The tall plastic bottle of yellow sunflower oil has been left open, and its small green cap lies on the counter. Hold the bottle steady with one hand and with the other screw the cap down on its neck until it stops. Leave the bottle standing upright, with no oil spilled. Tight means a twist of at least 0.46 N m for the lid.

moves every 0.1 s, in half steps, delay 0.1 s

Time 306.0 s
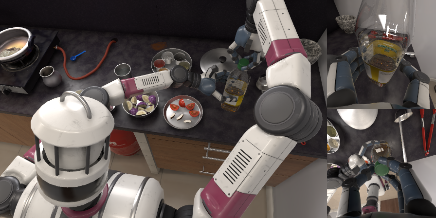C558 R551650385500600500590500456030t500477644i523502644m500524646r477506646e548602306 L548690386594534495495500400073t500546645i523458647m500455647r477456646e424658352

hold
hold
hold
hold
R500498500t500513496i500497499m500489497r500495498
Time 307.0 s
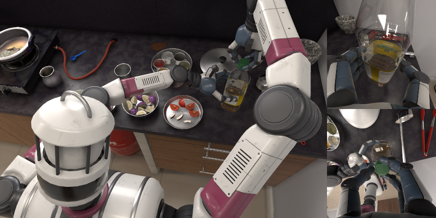C558 R551649385500600500593500463036t500474645i523506646m500528646r477510647e548602306 L549690386594534495495500400073t500546645i523458647m500455647r477456646e425657352

R500474500t500484500i500529500m500516500r500528499
R499476498t500476500i500538500m500522500r500537498
R498486501t500472500i500537501m500526500r500536500
Rt500472500i500532500m500525500r500528500
Rt500471499i500526500m500522500r500522500
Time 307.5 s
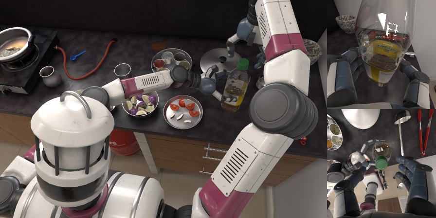C558 R551643385500600500593500463094t500446646i523551647m500557647r477551647e546600307 L549690386594534495495500400073t500546645i523458647m500455647r477456646e425658352

Rt500478499i500523500r500519501
Rt500487500m500508500r500512501
Rt500495500m500505500r500507501
Rt500498500i500502500r500505500
R502498499r500504499 Lt500477497i500513499m500513499r500514499
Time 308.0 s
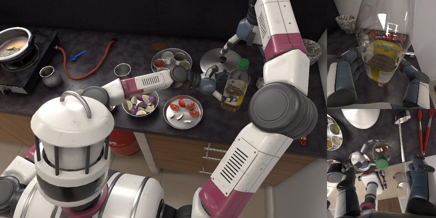C558 R551644385500600500593500463126t500425645i523574647m500574647r477572647e546601307 L549690386594534495495500400073t500546645i523458647m500455647r477456646e425657352

R502490499502498499500 Lt500492500i500504500m500505500r500505500
R501480498505496496500 Lt500501500i500499500m500499500r500499500
R502470493514494492500t500501500 Lt500502500i500498500m500498500r500498500
R504464491521492488500 Lt500502500i500497500m500497500r500497500
R507466488527490486500e530476439 Lt500503500i500497500m500497500r500496500
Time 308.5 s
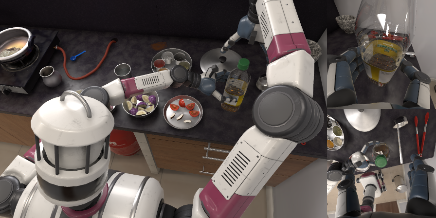C558 R552638384506599510594498467126t500425645i523574647m500574647r477574647e547596301 L549690386594534495495500400080t500550645i523454647m500452647r477453646e425658352

R506472486528490483500e541488432 Lt500512500i500487500m500488500r500488500
R510478483528490483500e545498435 Lt500516500i500478499m500480499r500480500
R510480483528490483500e554516443 Lt500524500i500478500m500478500r500477500
R511482482528490481500e563534450 L492498500i500487500r500485500
R513484480526492482500e562544455 L480498502t500511500i500492500m500493500r500492500
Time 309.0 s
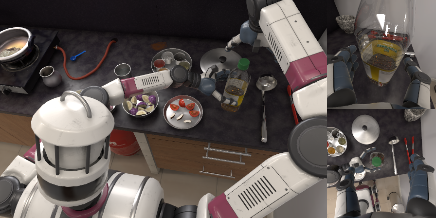C558 R555632380519591536596490475126t500425645i523574647m500574647r477574647e561598284 L548690386594534495495500400126t500572646i523430647m500428647r477428647e424657352

R514484477526492482500e556546457 L459494504t500504499i500496500m500498500
R517486474526492482500e552550456 L443488504r500499500
R521486471524494483500e547550455 L424478505500500506500
R522488469521494486500e539546462 L414470504500500515500
R517490474514496490500e527534471 L416460504501502525500
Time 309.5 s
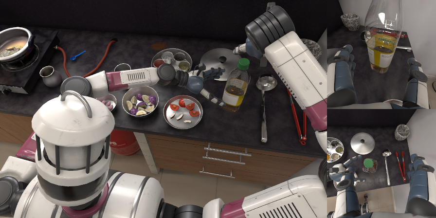C558 R560627374530576557595480478126t500425645i523574647m500574647r477574647e574611273 L532686387592538496496500400126t500575645i523426647m500426647r477426647e406647360

R513496482507498494500e518526484 L424462505501502533500
R508500493503500497500 L435460506502502535500
R503502497 L445460506503500530500
L459468504502500522500
L476478503500502515500
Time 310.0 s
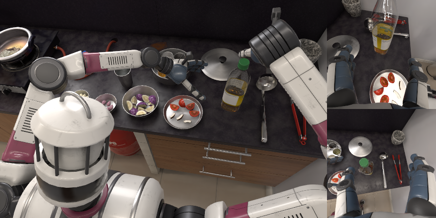C558 R561627371532573560595478477126t500425645i523574647m500574647r477574647e576614270 L515676388580560497496501400126t500576645i523426647m500426647r477426647e400622355

L490488501
hold
hold
L500500500
hold
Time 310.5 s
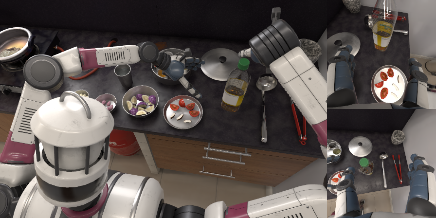C558 R561627371532573560595478477126t500425645i523574647m500574647r477574647e576614270 L514675388578562496495500400126t500576645i523426647m500426647r477426647e400620355

hold
hold
hold
hold
hold
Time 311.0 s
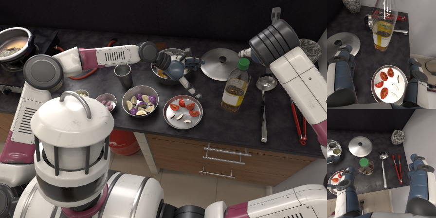C558 R561627371532573560595478477126t500425645i523574647m500574647r477574647e576614270 L514675388578562496495500400126t500576645i523426647m500426647r477426647e400620355

hold
hold
hold
hold
hold
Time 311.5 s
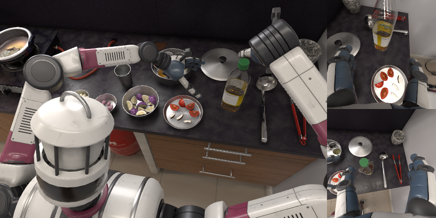C558 R561627371532573560595478477126t500425645i523574647m500574647r477574647e576614270 L514675388578562496495500400126t500576645i523426647m500426647r477426647e400620355

hold
hold
hold
hold
hold
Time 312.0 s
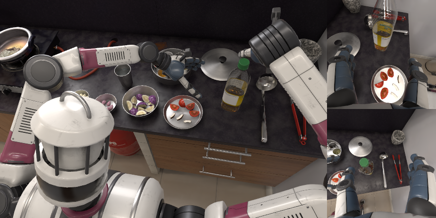C558 R561627371532573560595478477126t500425645i523574647m500574647r477574647e576614270 L514675388578562496495500400126t500576645i523426647m500426647r477426647e400620355

done
